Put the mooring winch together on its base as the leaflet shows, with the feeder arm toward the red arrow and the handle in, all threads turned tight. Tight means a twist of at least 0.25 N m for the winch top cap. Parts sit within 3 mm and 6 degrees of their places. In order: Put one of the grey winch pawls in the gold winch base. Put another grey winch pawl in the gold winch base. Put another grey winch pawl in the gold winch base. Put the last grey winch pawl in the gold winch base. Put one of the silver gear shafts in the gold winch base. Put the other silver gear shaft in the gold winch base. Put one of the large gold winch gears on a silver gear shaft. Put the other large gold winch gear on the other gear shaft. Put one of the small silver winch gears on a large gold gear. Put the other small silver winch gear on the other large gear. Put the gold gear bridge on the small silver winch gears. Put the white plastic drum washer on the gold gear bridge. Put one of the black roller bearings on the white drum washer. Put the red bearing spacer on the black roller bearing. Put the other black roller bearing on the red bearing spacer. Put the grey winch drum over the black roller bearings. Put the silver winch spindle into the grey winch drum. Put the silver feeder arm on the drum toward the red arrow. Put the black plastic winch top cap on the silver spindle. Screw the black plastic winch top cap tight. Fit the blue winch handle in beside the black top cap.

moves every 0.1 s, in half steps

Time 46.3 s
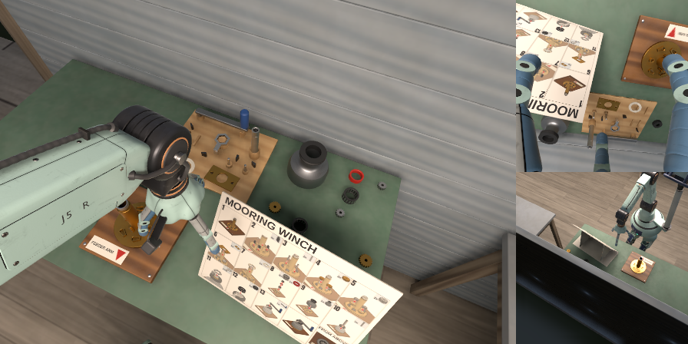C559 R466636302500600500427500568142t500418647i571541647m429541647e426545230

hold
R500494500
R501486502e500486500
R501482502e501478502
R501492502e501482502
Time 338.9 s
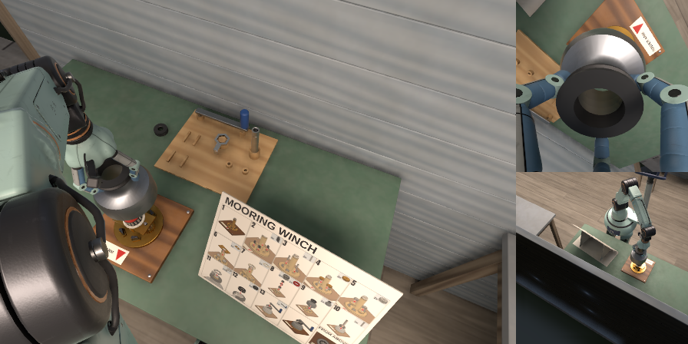C559 R420642328505600500400505509060t500453646i531517645m472516645e459549256

R448534479
R484556493m518487492
R500562500
R502552501
R502528500
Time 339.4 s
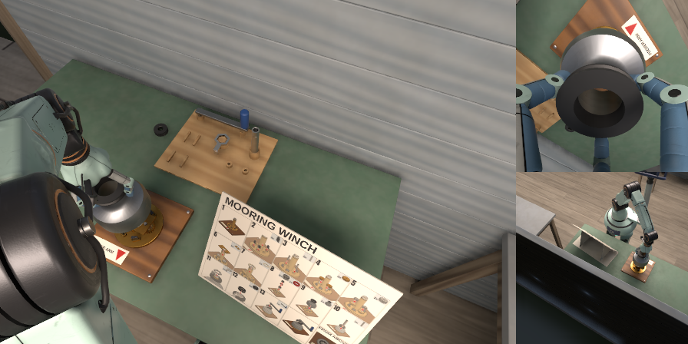C559 R416656326505600499401505509060t500453646i531516645m472515645e454552261

R502504500
hold
hold
hold
hold
R500516500
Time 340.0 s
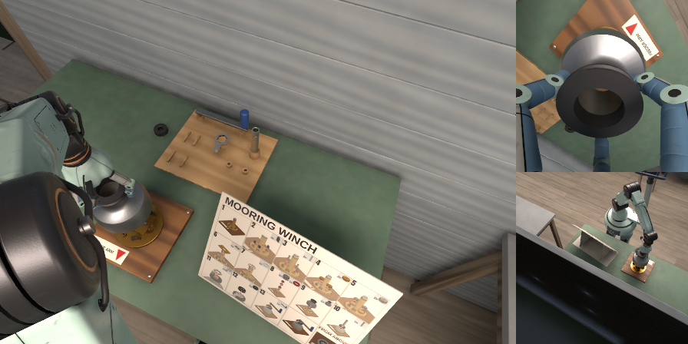C559 R416657326504600500400504509060t500453646i531516645m472515645e454552261

R500536502
R500536502502502500500
R500526500t500518496i480484491m517487493
R501520498500500500500
R500518500
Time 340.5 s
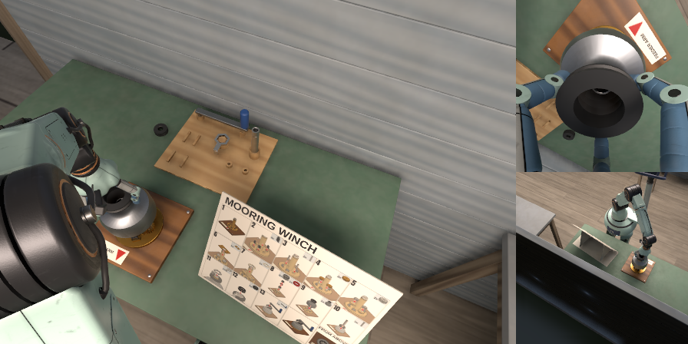C559 R416667326505600500401505510060t500453646i531516645m472515645e452555265

R500516500
R500520500
R500528500
R500534498
R500534498
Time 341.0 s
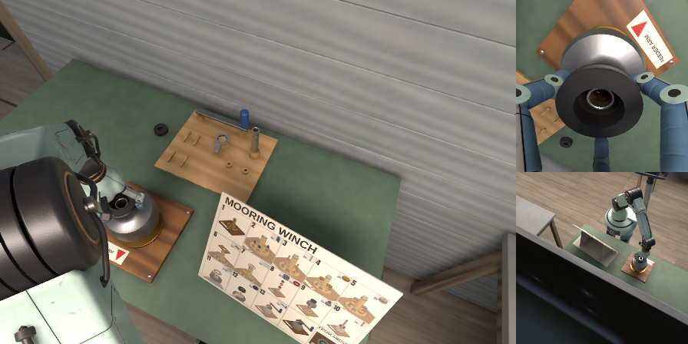C559 R416675326505600500401505510060t500453646i531516645m472515645e450558268

R500530500
R500522500
R502518500
R502514500
R500512500
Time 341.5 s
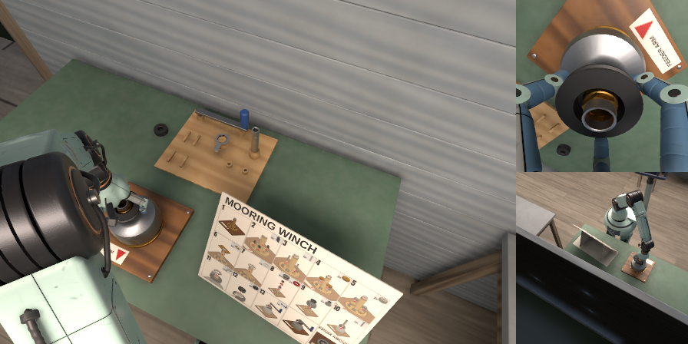C559 R416682326505600500401505510060t500453646i531516645m472515645e448561272

R500506500
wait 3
Rt500519496i481484491m516488493
R500500498t500515498i485488495m512491496
Rt500505500i495496499m504497499
Rt500499500i501501500m499500500
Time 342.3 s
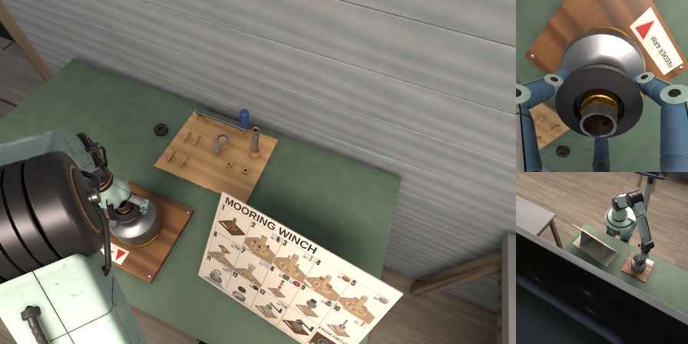C559 R416683326505600500401505510062t500452646i531516645m471515645e448562272

R500498500t500497500i503501500m498501500
Rt500496500i504502500m496502500
Rt500485500i518511501m480513501
Rt500485500i521513500m476515500
Rt500493500i514509500m483511500
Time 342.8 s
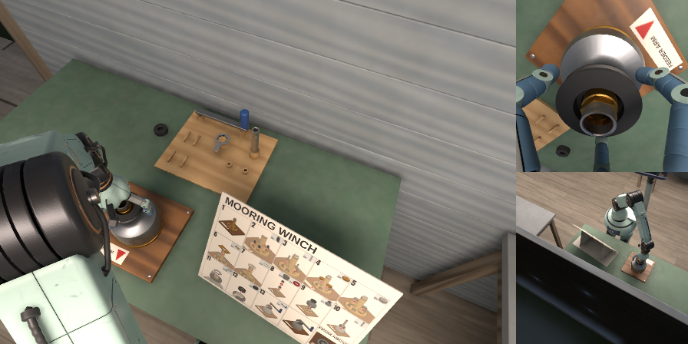C559 R416683326505600500401505510101t500437646i549527647m452527646e448562272

Rt500504500i504503500m495504500
hold
R500496500
R500476500t500502500i499500500m501499500
R500452500
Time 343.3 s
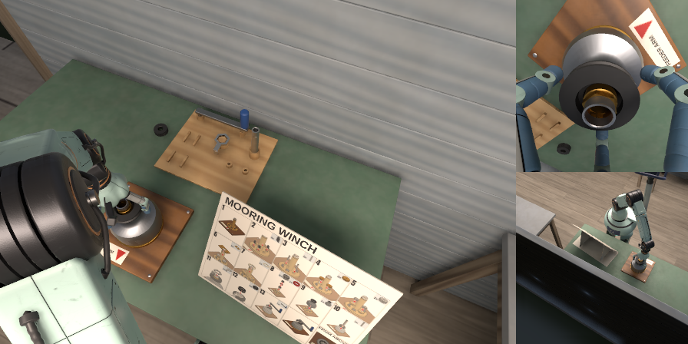C559 R416680326505600500401505510099t500443646i550528647m450529646e449561271

R501434498
R502424500
R500432500
R500450500
R500474500
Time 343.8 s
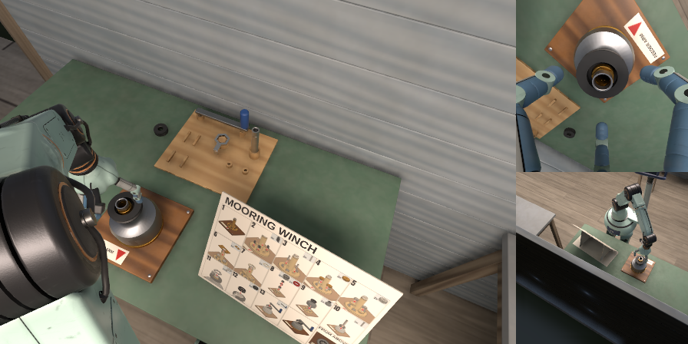C559 R416663326505600500401504510098t500443646i549528646m451528646e453554264

hold
R500500500
hold
R503500503t500505500i495497500m506497500
R523500519500506500500t500511500i489494500m511494500
R546500538500512502500m511494500
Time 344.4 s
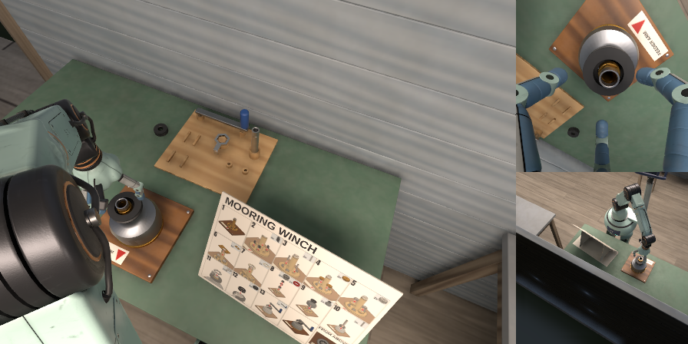C559 R419663329504600500401504513084t500450646i543525647m457525646e454554264

R566502552502518501500t500508500i489494500m511494500
R579502564502522501500t500511500i490494500m510494500
R585502566502522500500t500511500i490494500m510494500
R583504565502522500500t500511500i490494500m510494500
R581504565502522501500t500511500i490494500m510494500
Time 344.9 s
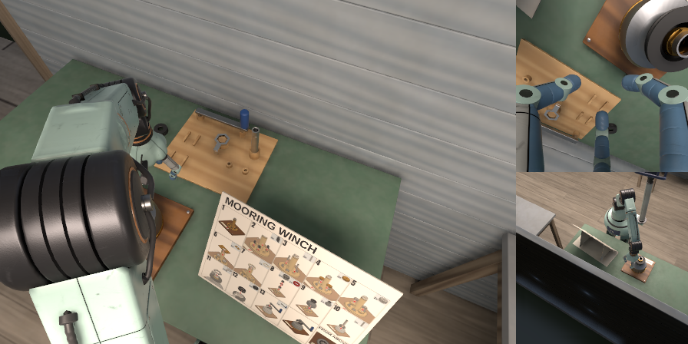C559 R441663346503600500405503532052t500465646i529516647m472516646e461558272

R584504567504522501500t500503500i499499500m501499500
R584504567504522499500t500506498i492495497m508495497
R581506565502522500500t500504500i497498500m503498500
R583506565502522501500
R584506567502522501500
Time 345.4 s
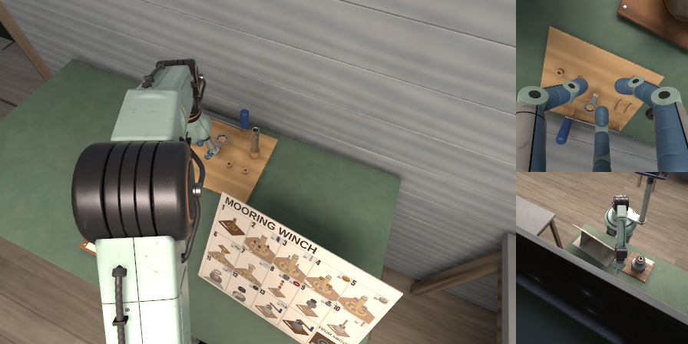C559 R464665364502600501414501552037t500473646i523513646m477513646e470566282

R584506567502522501500t500504499i493497498m506497498
R584508567502524500500t500512496i484491493m516491493
R581508565504522499500t500500501i501501500m499501500
R584506567504522501500m495503502
R581506565502522501500
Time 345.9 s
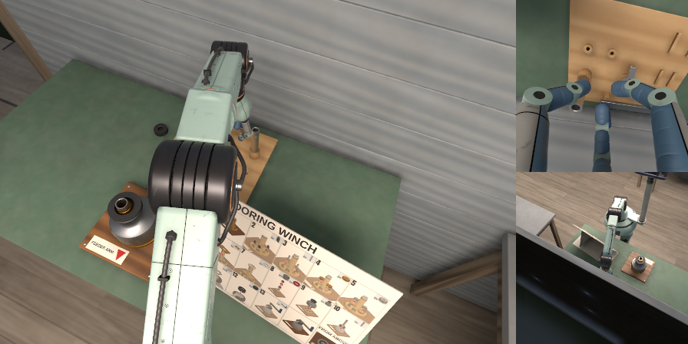C559 R487667382501600502427499569031t500475647i520512646m480511645e480583295

R576508562502520501500
R564506553502518501500
R548504538502514500500
R525502521
hold
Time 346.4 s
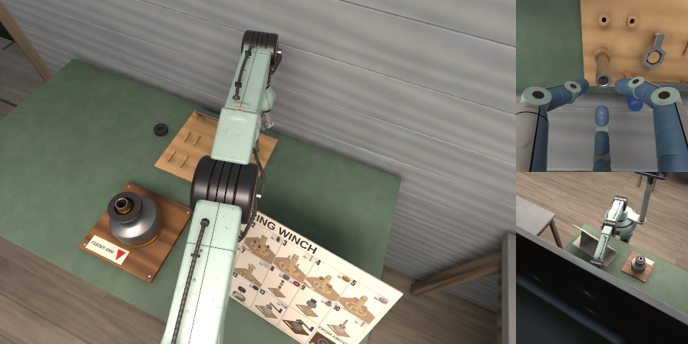C559 R501668393500600503436498577036t500474647i523513646m478513646e487607304

hold
R498500500
R498504500
R497524503
R497544503
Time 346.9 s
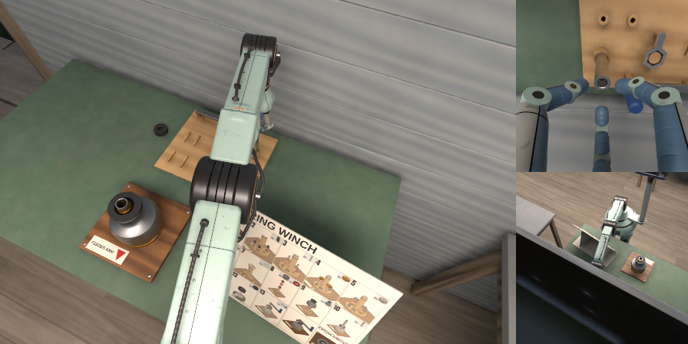C559 R500671393501600503436498577036t500474647i523513646m478513646e487607305

R499550502
R499542502
R500526500
hold
hold
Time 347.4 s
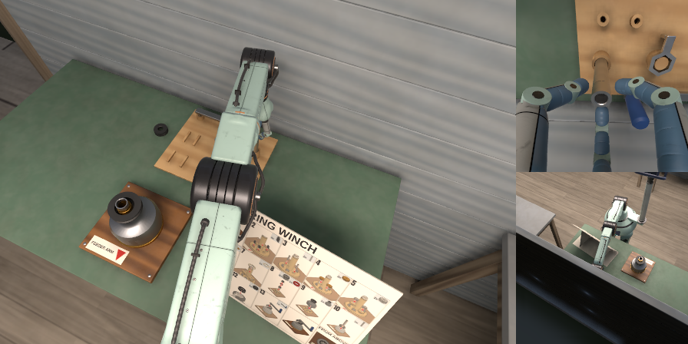C559 R500679393501600503436498577036t500474647i523513646m478513646e487609305

hold
Rt500506499i497498500m504498500
hold
Rt500506499i496498500
Rt500505500i496498500m504498500
Rt500504500m504498500
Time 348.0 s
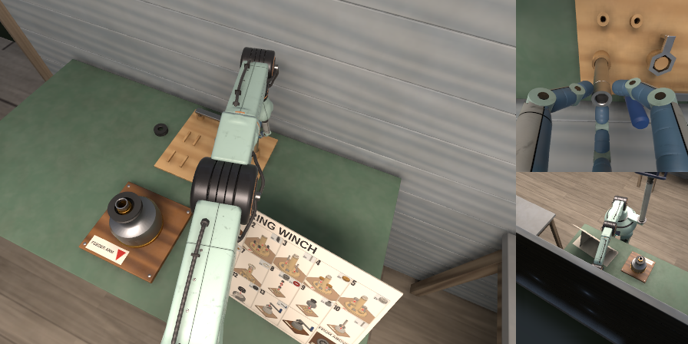C559 R500679393501600503436498577026t500480646i519511646m482511646e487609305

Rt500504500i496498500
Ri496498500m504498500
Rt500502499i498498499m502498499
Rt500507497i492495496m509495496
Rt500512495i486492492m514492492
R500496500t500513494i484491491m516491491
R500476500
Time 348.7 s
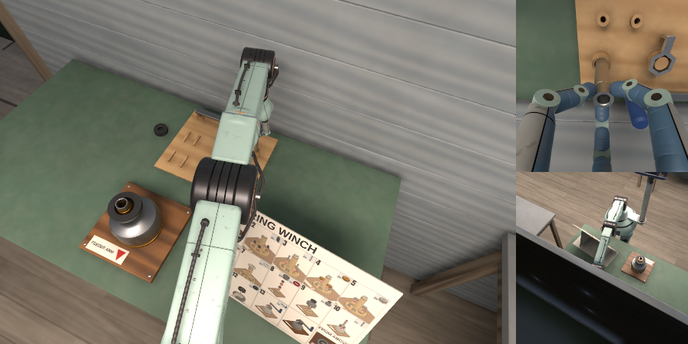C559 R500679393501600503436498577019t500484646i516509646m485509646e487609305

R500452500t500511494
R500440500
R500444498
R500466498
hold
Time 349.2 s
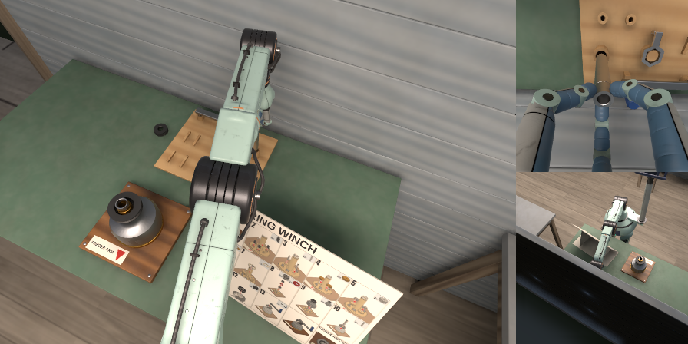C559 R500667393501600504436498577019t500484646i516509646m485508646e487608305

R500498500
hold
hold
R477486483500496500500
R455476465500490500500
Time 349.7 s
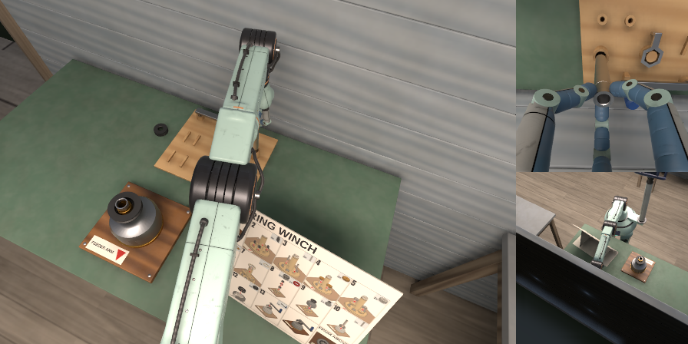C559 R498666392501600503435498576019t500484646i516509646m485508646e486604304

R436464447500484500500
R428466439498480500500
R423462436498478500500
R424462438498478500500
R422460438498480500500
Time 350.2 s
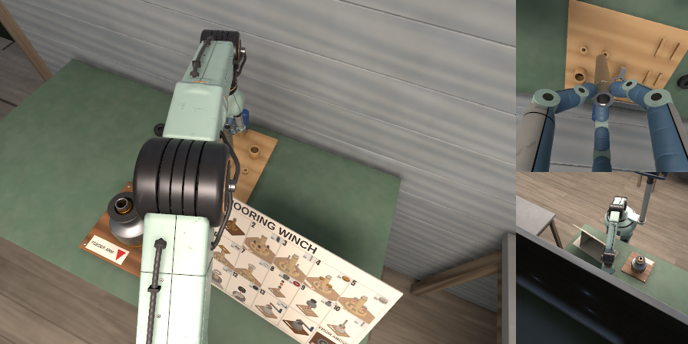C559 R479657377500600503422498563019t500484646i516509646m485508646e477575289

R424460438498480499500
R424460438498478499500
R424462438498478500500
R424462438498480500500m516493491
R424462438496480501500
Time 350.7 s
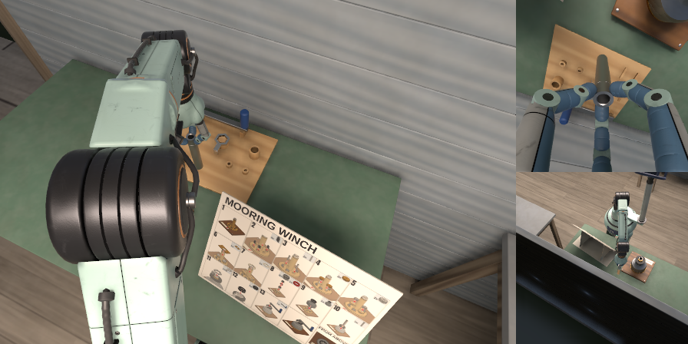C559 R457647360501600503411499546019t500484646i516509646m485508646e469560275

R424462438496480501500
R422462438498478500500
R424462438498478500500
R424462440496480501500
R424462440496480501500
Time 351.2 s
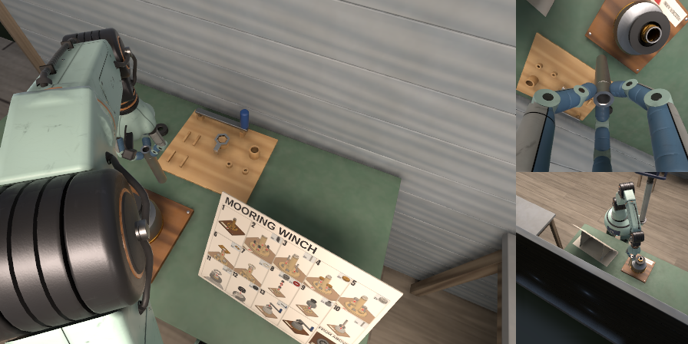C559 R436638343500600501404500528019t500484646i516509646m486509646e463551262

R424462440498480500500
R424464440498480500500
R429472443498480500500
R452502460498486500500
R477530481499494502500
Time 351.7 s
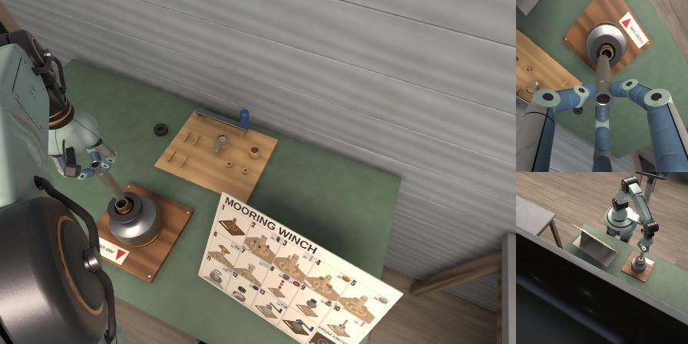C559 R417632328501600501401501511019t500484646i516509646m486509646e459548254

R493524496499498502500
hold
R500498498
hold
hold
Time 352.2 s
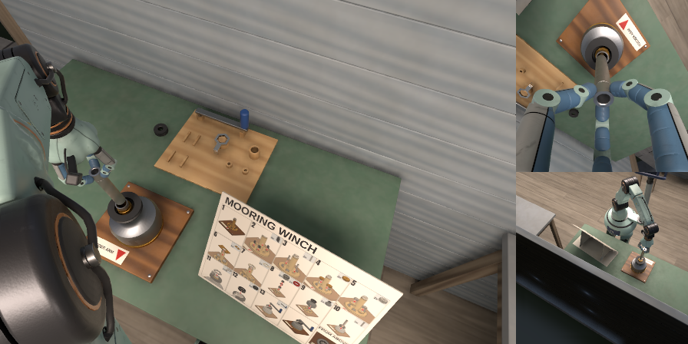C559 R416635327500600500400500510019t500484646i516509646m486509646e459548255

R499498504
R497498507
R497500507
R497500505
Rt500510495i484492491
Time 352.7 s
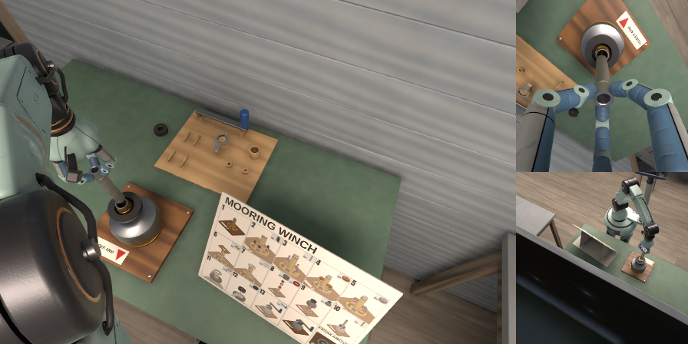C559 R415636328500600500400500510019t500484646i516509646m486509646e458549256

hold
hold
R500496502
R497496505
R497498505
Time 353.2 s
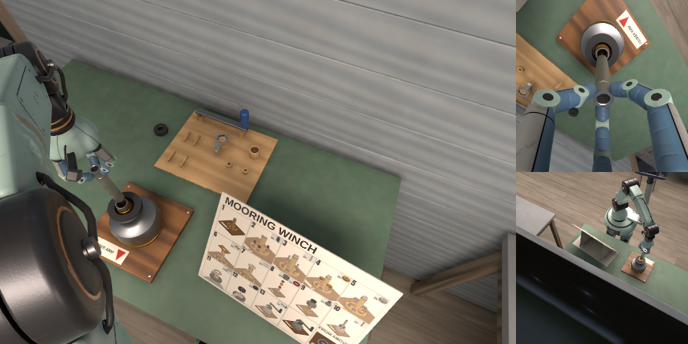C559 R415636329500600500400500510019t500484646i516509646m486509646e458549256

R497498503
R499496502
hold
R500498500
hold
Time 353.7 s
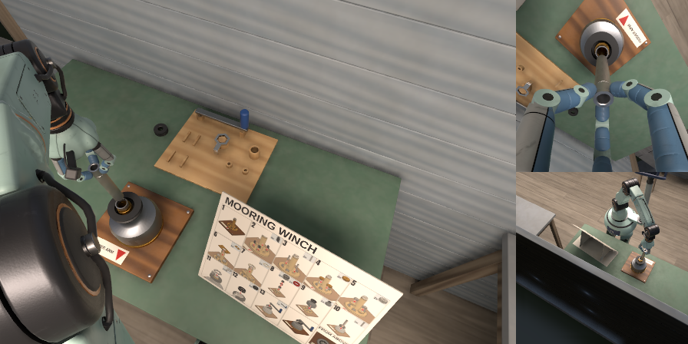C559 R415636330500600500400500510019t500484646i516509646m486509646e457549257

hold
R501498496
R504498493
R505498488
R505500486
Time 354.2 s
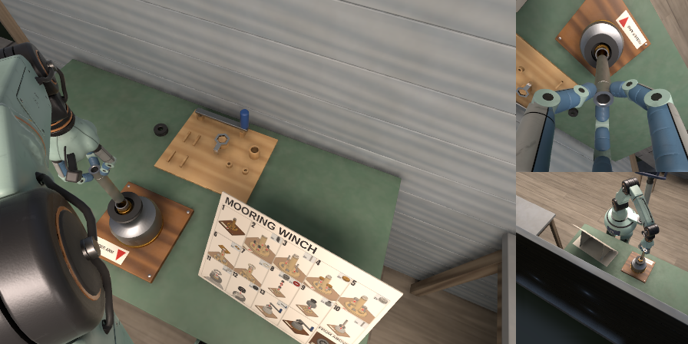C559 R415636328500600500400500510019t500484646i516509646m486509646e458549256

R505500488
R504500491
R503500495
R501500498
R500500500
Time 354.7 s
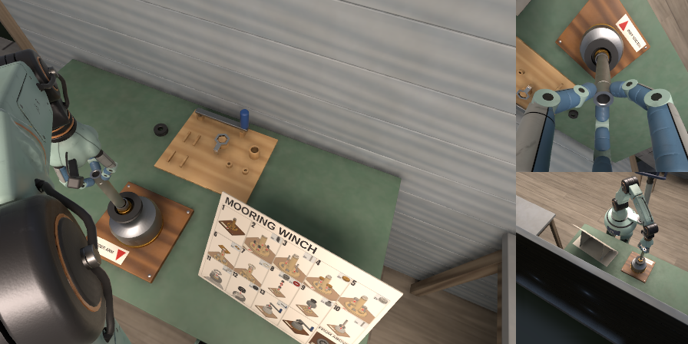C559 R416637326500600500400500510019t500484646i516509646m486509646e459548254

R500502500
R500502500
R500504500
R500504500
R500504500
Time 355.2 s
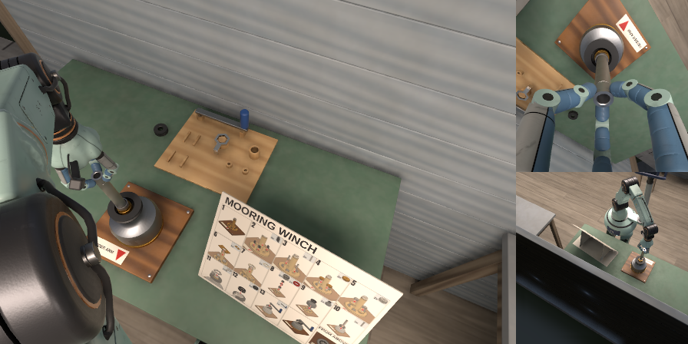C559 R416638326500600500400500510019t500484646i516509646m486509646e459548255

hold
hold
hold
R501518498
R503538497
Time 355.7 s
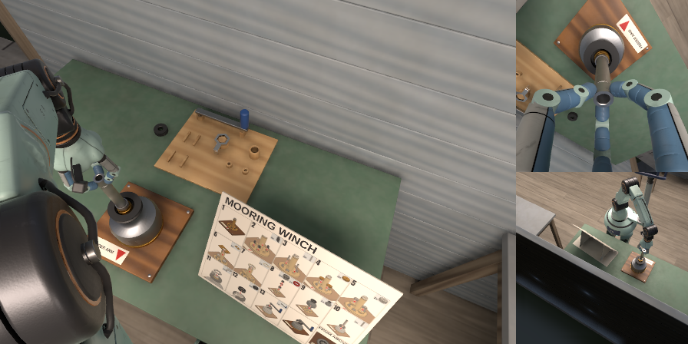C559 R416642326500600500400500510019t500484646i516509646m486509646e458548255

R503546497501500498500
R503544497
R503548497
R503554497
R502558500
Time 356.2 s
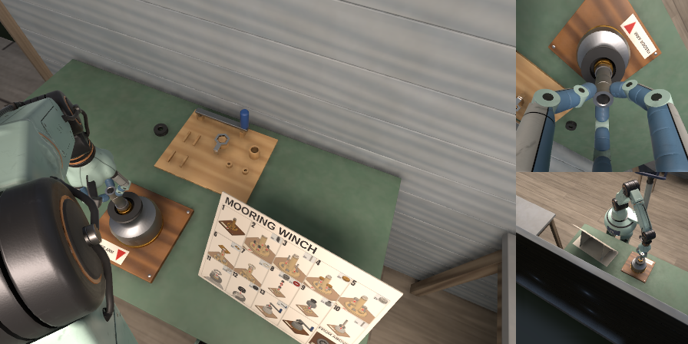C559 R417657326501600501400501510019t500484646i516510646m485509646e456551259

R502564500
R501562498
R501552498
R501528498
R501508498
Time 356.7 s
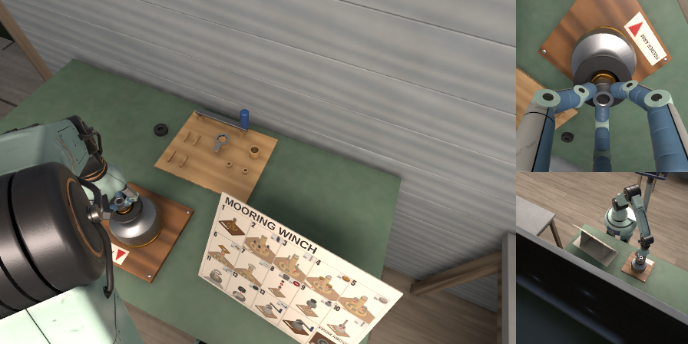C559 R417670326501600501400501510019t500484646i515510646m485509646e453555265

hold
hold
R501500498t500505498i492495496m508496496
Rt500499500i499500500m501500500
Rt500498500i502501500m498501500
R502498500t500496500i504502500m497502500
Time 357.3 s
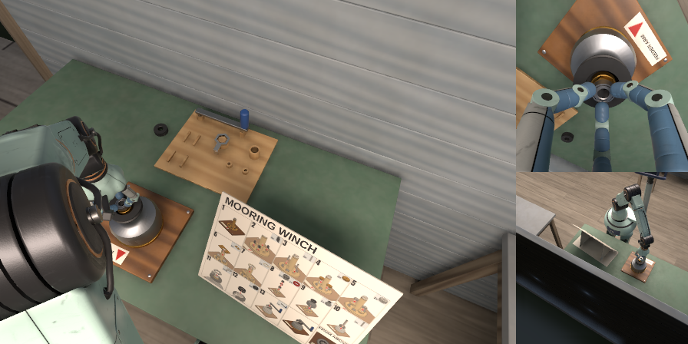C559 R417670325501600501400501510021t500483646i516511646m484509646e453555265

Rt500496500m497502500
Rt500496500i502501500m497502500
Rt500497500i502500500
R500500500t500497500m498501500
R500492500t500498501i502500501
R500480500
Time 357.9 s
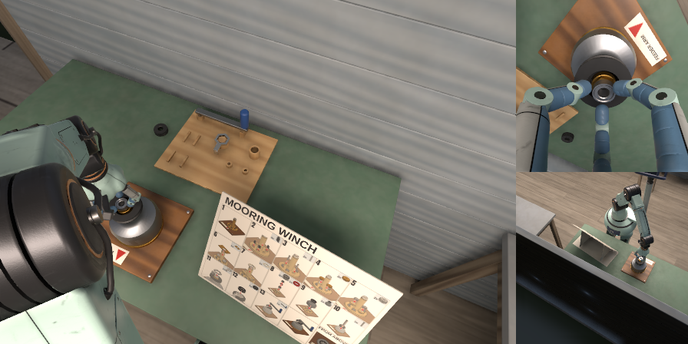C559 R417669325501600501400501510031t500477646i520512646m480512646e453555265

R500472500
R500472498
R500478500
hold
hold
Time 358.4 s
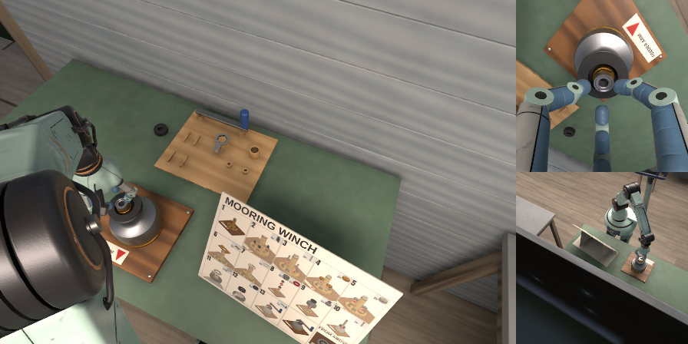C559 R417663325501600501400501510032t500476647i521513647m479512646e455553262

hold
R529502510500516500500t500488500i510505500m490506501
R562506520500534500500t500487500i511506500m489506501
R585512529500546502500
R596518533500554500500m495503500
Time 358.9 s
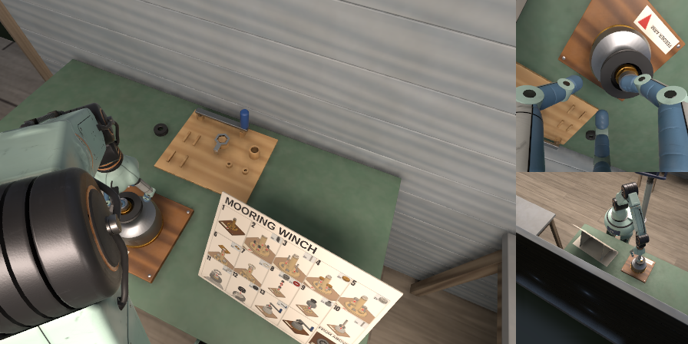C559 R429664329500600501405500531054t500465647i530517647m470517647e459553263

R602522533500558500500
R600524534500556500500
R600526534500556500500
R594526533500552500500
R578522527501544498500
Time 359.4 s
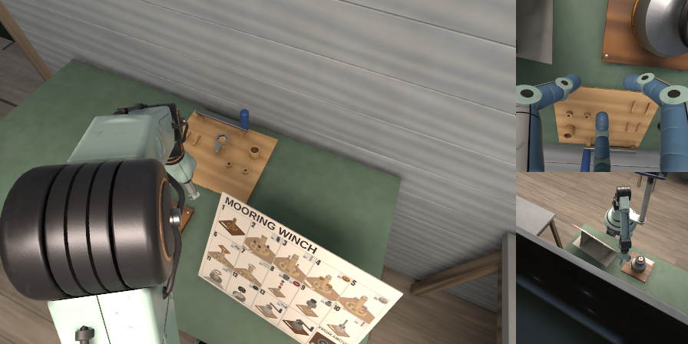C559 R456671338499600500434500575058t500464647i532518647m468518647e469556270

R560518521501534498500
R531508509500518500500
hold
R500500500501500498500
hold
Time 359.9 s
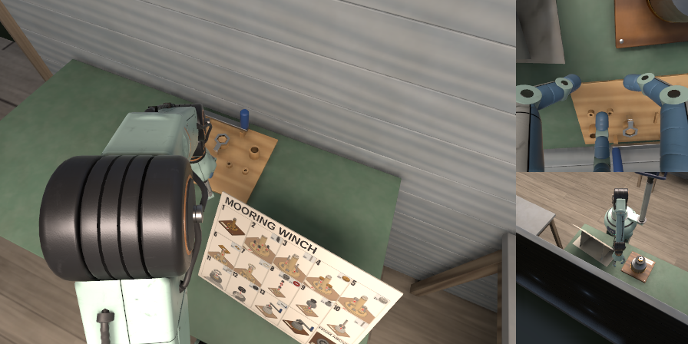C559 R465673341500600500448500585058t500464647i532518647m468518647e472557272

hold
hold
B500502500
B500505500
B500509500
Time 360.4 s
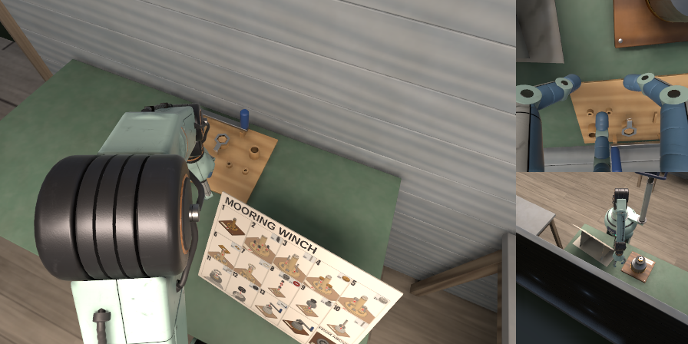C559 R463673341501600501447500585058t500464647i532518647m468518647e471557272

B500513500
B500517500
B500520500
B500523500
B500526500
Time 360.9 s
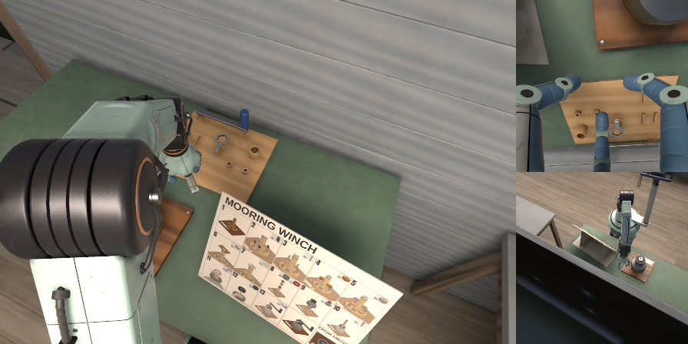C559 R454673345501600501447500585058t500464647i532518647m468518647e462557276

B500529500
B499531500
B499532500
B500534500
B500536500
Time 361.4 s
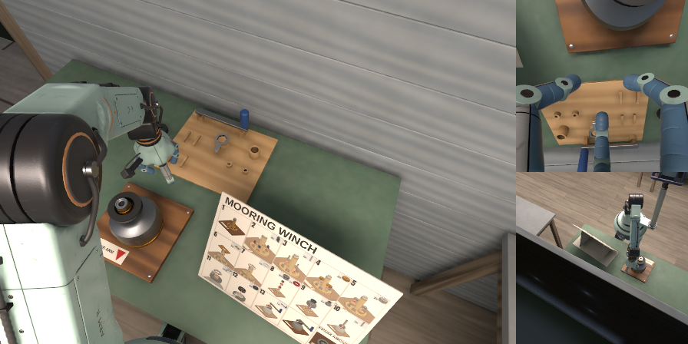C559 R437673352501600501447500585058t500464647i532518647m468518647e446557283

B500537500
B500538500
B500539500
B500538500
B500537500
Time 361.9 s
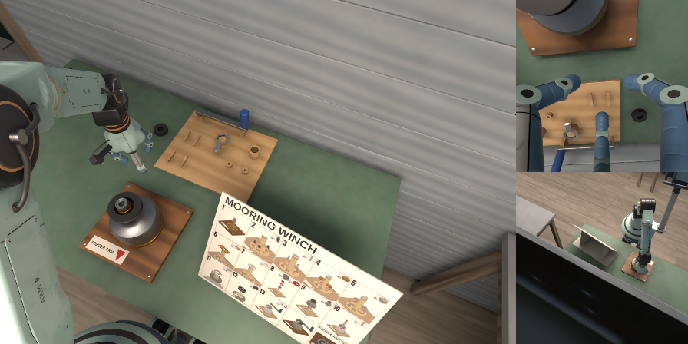C559 R417673361501600500447500585058t500464647i532518647m468518647e427557291

B499537500
B499535500
B500534500
B500532500
B500529500
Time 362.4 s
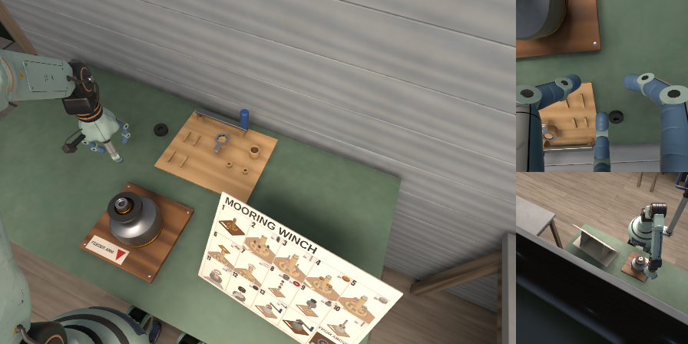C559 R400674368501600500447500585058t500464647i532518647m468518647e409557298

B500527500
B500524501
B500521501
B500518500
B500515499
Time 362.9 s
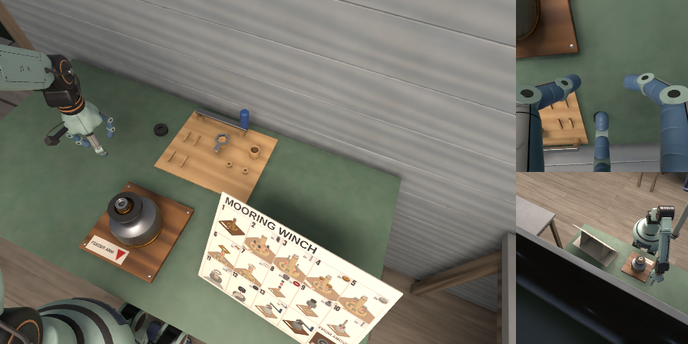C559 R388673372501600500447500585058t500464647i532518647m468518647e397557303

B500511500
B500508500
hold
hold
hold
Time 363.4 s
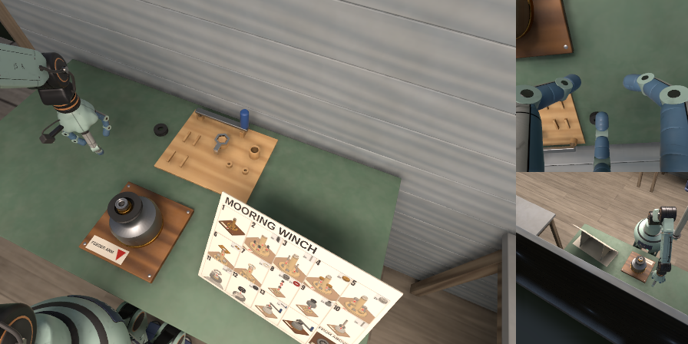C559 R386673373501600500447500585058t500464647i532518647m468518647e394557304

R529504510500514500500
R556510522500530500500
R579512531500540500500
R592514534500548500500
R597516535500552500500
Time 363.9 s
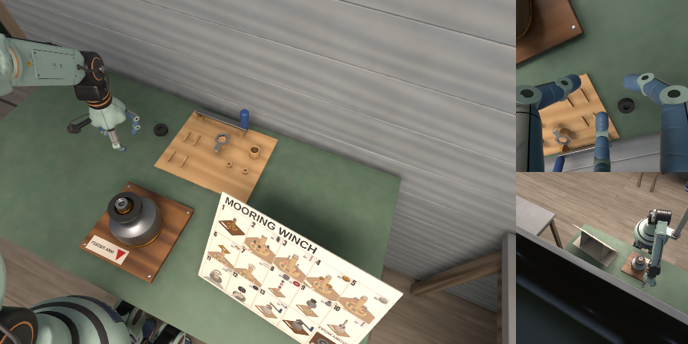C559 R405676380500600500479500598058t500464647i532518647m468518647e400561309

R597516537502552500500
R599514536502550500500
R599514536500550500500
R597514537500552500500
R597516537502552500500
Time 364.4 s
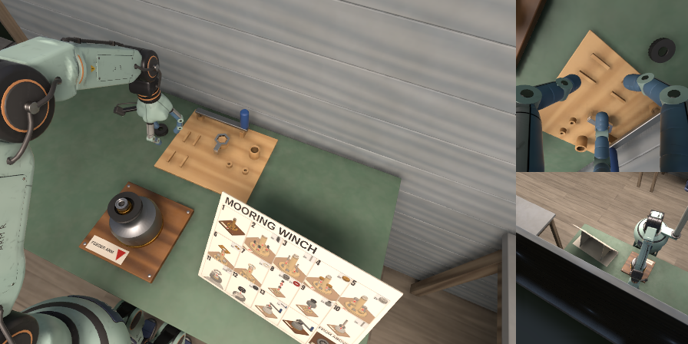C559 R432680390500600500528500596058t500464647i532518647m468518647e413571317

R599516536502550500500
R599514536501550498500
R599514536500552498500
R597516535500550500500
R597518537502550500500
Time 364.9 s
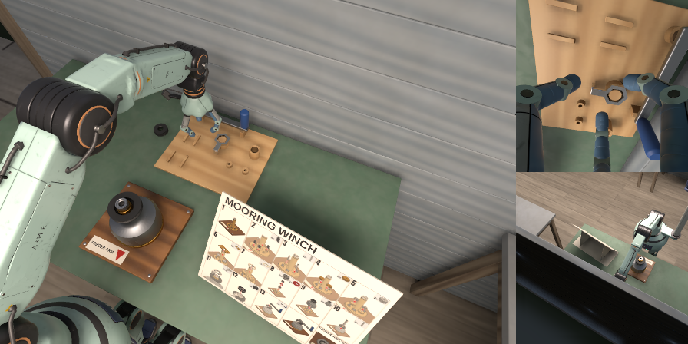C559 R459685400499600499570501572058t500464647i532518647m468518647e426589324

R590520534502548500500
R563532522502534500500
R532540513501516498500
R512528505501506498500
hold
